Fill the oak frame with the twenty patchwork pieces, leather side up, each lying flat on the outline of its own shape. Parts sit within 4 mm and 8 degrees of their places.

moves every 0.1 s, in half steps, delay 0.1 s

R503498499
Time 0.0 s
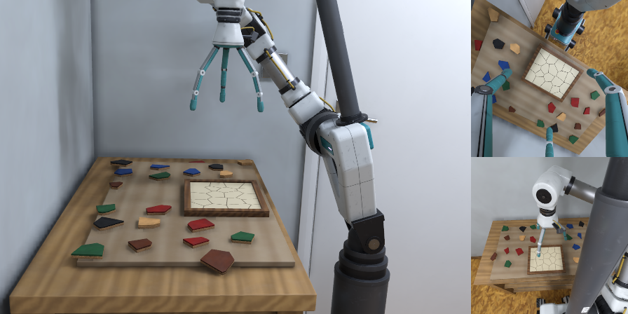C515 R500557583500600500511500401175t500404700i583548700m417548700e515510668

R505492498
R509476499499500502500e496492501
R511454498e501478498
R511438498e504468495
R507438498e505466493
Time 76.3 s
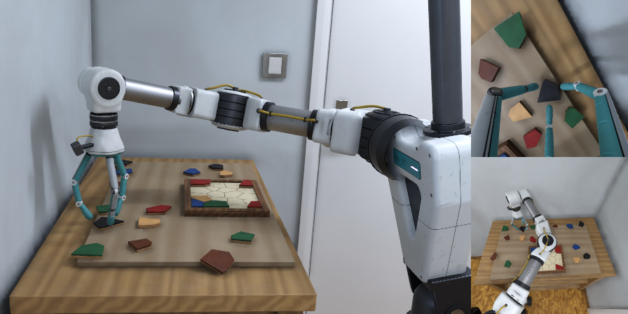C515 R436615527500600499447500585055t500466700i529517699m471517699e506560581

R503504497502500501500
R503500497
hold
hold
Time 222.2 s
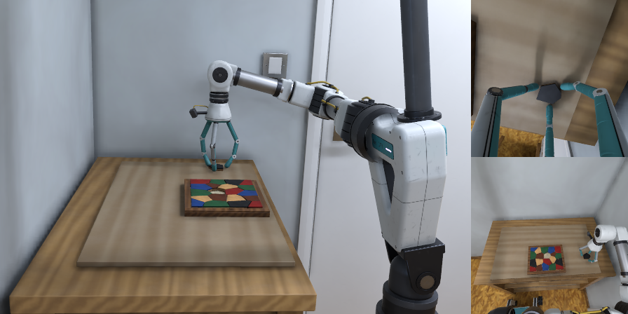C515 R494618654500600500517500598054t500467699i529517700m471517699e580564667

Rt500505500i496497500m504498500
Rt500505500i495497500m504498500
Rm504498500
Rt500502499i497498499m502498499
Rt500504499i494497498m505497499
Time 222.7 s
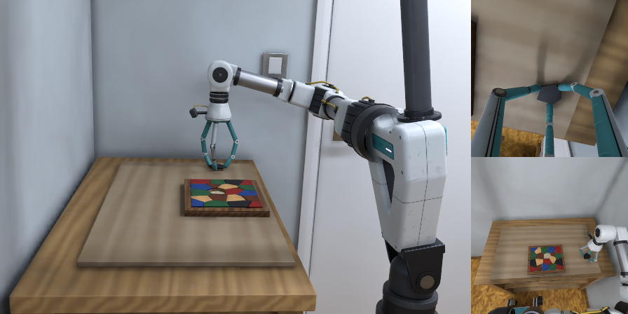C515 R494618654500600500517500598043t500473700i525514700m476514700e580564667

hold
R503486497
R503466497
R503446484
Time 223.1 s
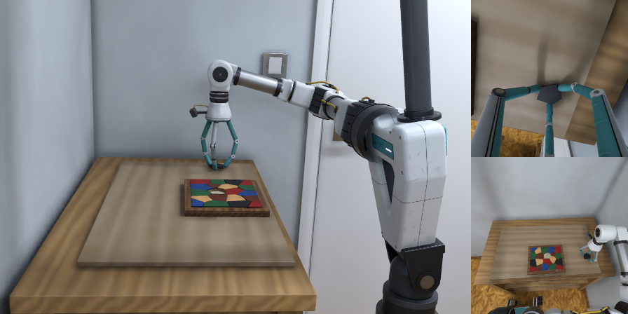C515 R494617654500600500517500598043t500473699i524514700m476514700e580564667

R502438463
R504444429500498500500
R506462398
R507478377
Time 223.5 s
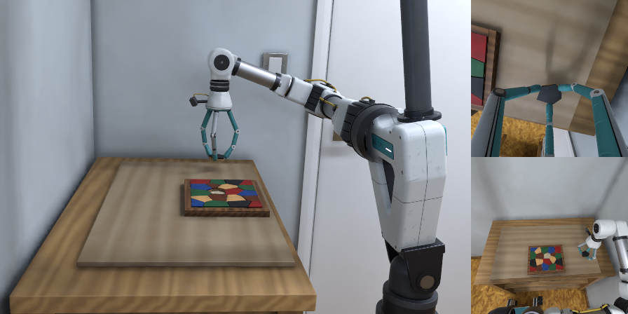C515 R494607646500600500517500599043t500473699i524514700m476514700e577563666

R508490367
R507494365
R507498365498498499500t500503499i495496498m506498498
R507496365
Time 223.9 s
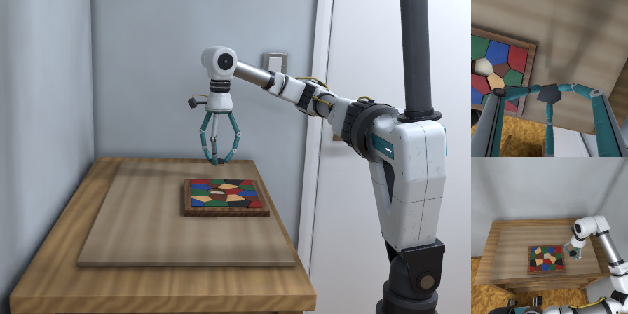C515 R495605623500600501517499599043t500473699i524514700m476514700e570562665

R507498365498498499500e429484479
R507498365e424480474
R507496365
R507502377
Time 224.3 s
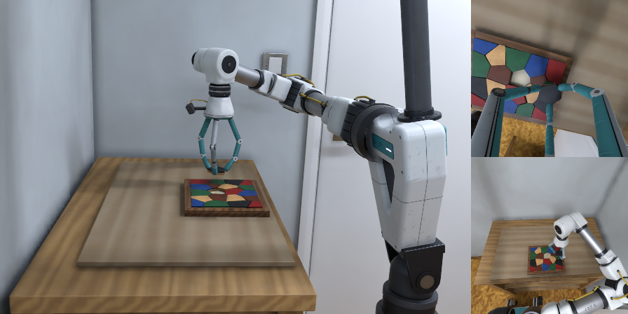C515 R496605599500600501516499599043t500473699i525514699m477514699e556559661

R507512401498498499500
R506522434m504497499
R504528465
R503524486
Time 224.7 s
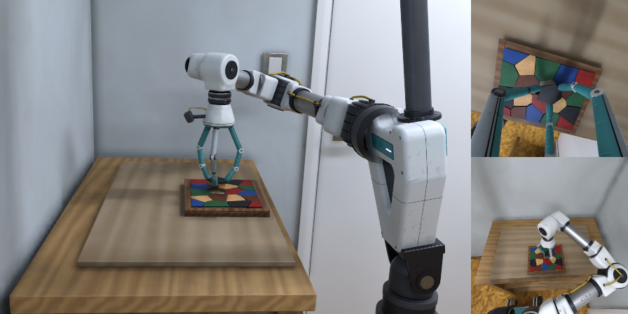C515 R497608582500600500515500599043t500473699i525514699m476514699e543557655

R503514497
hold
hold
hold
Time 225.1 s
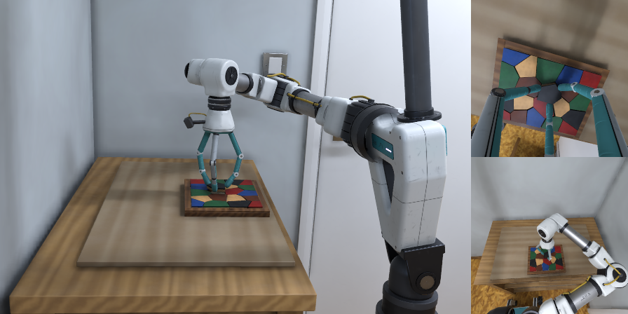C515 R497611582500600500515500599043t500473699i525514699m476514699e543558655

R503500497
R503504497
R503506497
hold
R503502497
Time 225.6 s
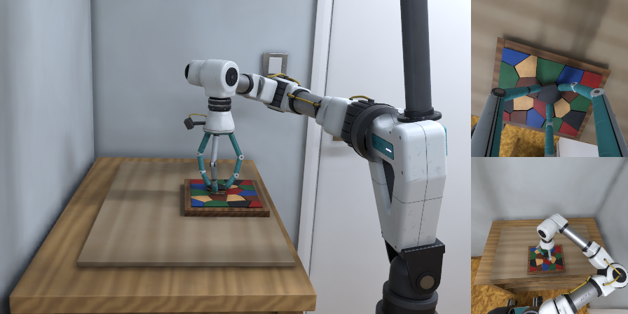C515 R497612582500600500515500599043t500473699i525514699m476514699e543558655

hold
R501498498
hold
hold
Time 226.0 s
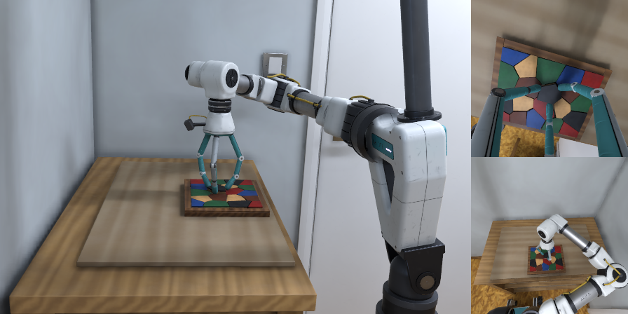C515 R497612582500600500515500599043t500473699i525514699m476514699e543558655

R501498496
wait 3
Ri496498499m503499499
Rt500501500i499499500m501500500
Rt500499500i501500500m499500500
Rt500498500i501500500m499500500
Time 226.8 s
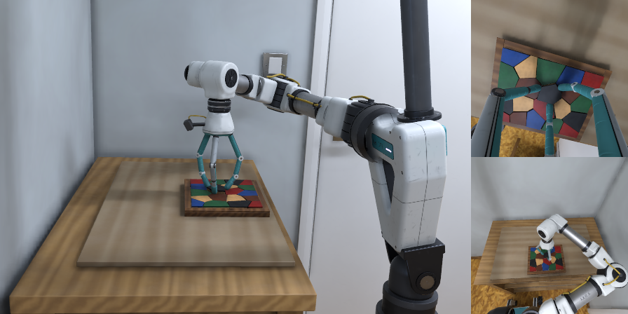C515 R497612581500600500515500599044t500472699i525514699m476514699e543558655

Rt500498500i502501500m498501500
Rt500497500i502501500m498501500
Rt500495500i504502500m496502500
Ri503502500m496502500
Ri502502500
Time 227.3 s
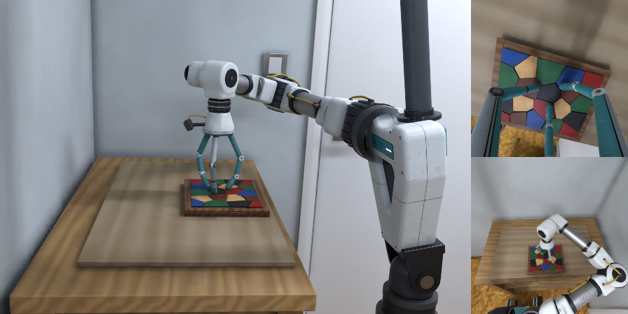C515 R497612581500600500515500599051t500468699i528515699m473516699e543558655

Rt500499500
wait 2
R503474499t500494500i505503500m495503500
R501450503t500489500i510506500m490506500
R493434521t500490500
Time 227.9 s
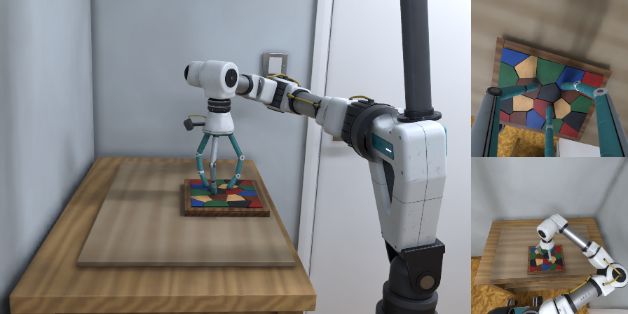C515 R497612582500600500515500599059t500464699i531518699m469518699e543558655

R482432545
R466436579
R454436607e538494520
R448444624502500501500e536492517
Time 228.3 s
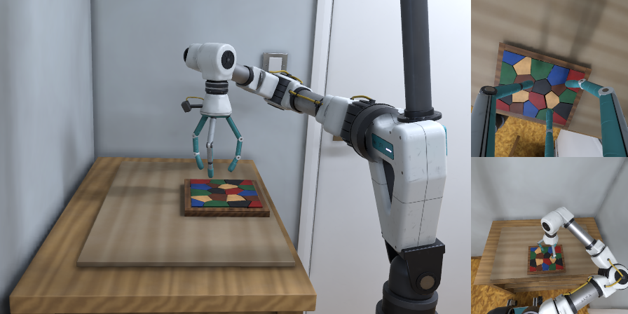C515 R493600589500600499515501599079t500454699i540523699m460523699e545556656

R447452628
R448470626
R447484621
R455496603
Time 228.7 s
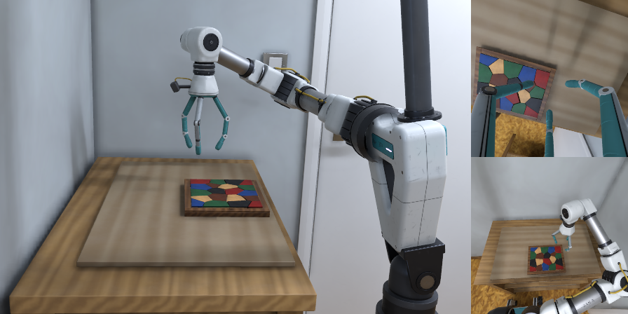C515 R484592611501600499514501599079t500454699i540523699m460523699e550555658

R468498580
R482498545
R494496517
hold
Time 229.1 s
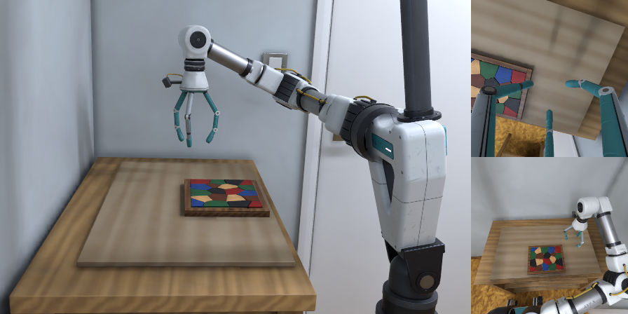C515 R477592627501600499515501599079t500454699i540523699m460523699e551556659

hold
R503496497
hold
hold
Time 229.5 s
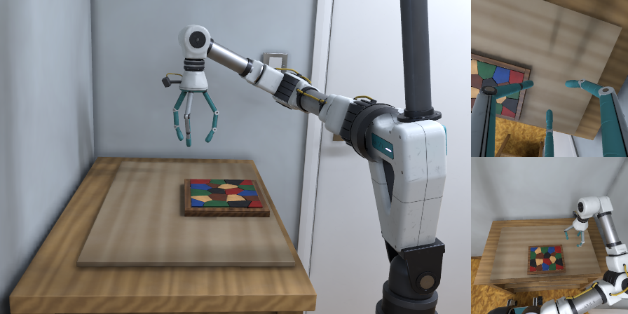C515 R476592628500600500515500599079t500454699i540523699m460523699e551556659

hold
hold
hold
hold
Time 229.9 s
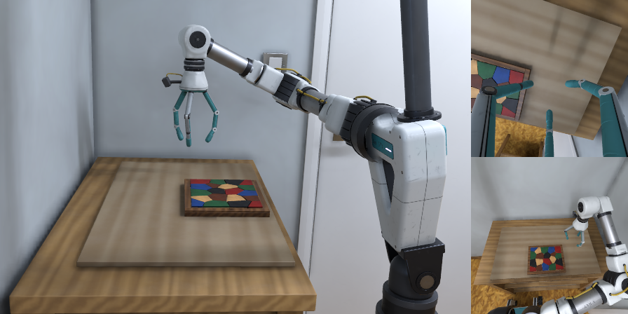C515 R476592628500600500515500599079t500454699i540523699m460523699e551556659

hold
hold
hold
hold
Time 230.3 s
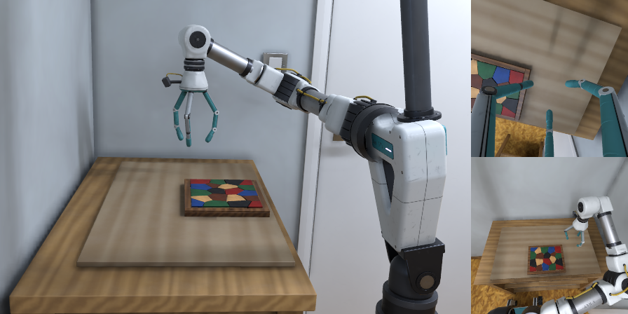C515 R476592628500600500515500599079t500454699i540523699m460523699e551556659

done
